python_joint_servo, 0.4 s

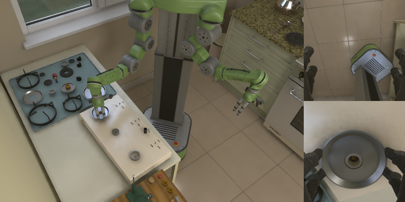R joints 23 -14 61 61 125 141 72, 454 -355 896, -2 1 -100, 87 50 -1, 96, tips 19 -58 148, 18 54 147, -18 55 147, -18 -57 147. L joints 65 -35 86 63 61 -149 128, 229 515 956, -1 0 -100, 66 -75 0, 126, tips 18 74 147, 18 -74 147, -18 -74 147, -18 74 147. Torso joints 751. Base. Camera 1433 174 2235, -65 -14 -75, -24 97 3
right.servo_j([0.403, -0.237, 1.067, 1.059, 2.189, 2.463, 1.262])
right.gripper.move(0.096)
right.move_thumb(0.019, -0.058, 0.148)
right.move_index(0.018, 0.054, 0.147)
right.move_middle(-0.018, 0.055, 0.147)
right.move_ring(-0.018, -0.057, 0.147)
left.servo_j([1.133, -0.617, 1.495, 1.099, 1.063, -2.604, 2.230])
left.gripper.move(0.126)
left.move_thumb(0.018, 0.074, 0.147)
left.move_index(0.018, -0.074, 0.147)
left.move_middle(-0.018, -0.074, 0.147)
left.move_ring(-0.018, 0.074, 0.147)
torso.move(0.751)
base.move(0.000, 0.000, 0.000)

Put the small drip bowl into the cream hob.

right.servo_j([0.403, -0.225, 1.014, 1.075, 2.224, 2.414, 1.296])
right.gripper.move(0.081)
right.move_thumb(0.018, -0.045, 0.149)
right.move_index(0.018, 0.032, 0.147)
right.move_middle(-0.018, 0.033, 0.147)
right.move_ring(-0.018, -0.030, 0.147)
